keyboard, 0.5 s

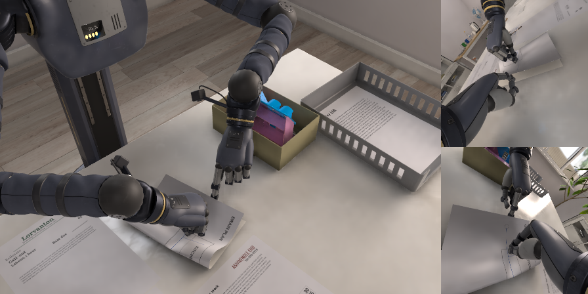R -78 748 502, 5 100 2, 91 -6 42, 0, tips 15 41 126, 17 51 125, 7 45 63, -10 43 56, -22 42 51. L -2 753 629, -2 100 -8, 23 8 97, 0, tips 32 -78 95, 29 -110 121, 5 -40 64, -10 -38 59, -22 -37 55. Camera 764, -2 71 70, 100 2 0

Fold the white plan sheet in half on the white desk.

R> a1 L> a36 r47 w11 i12 q4 l2
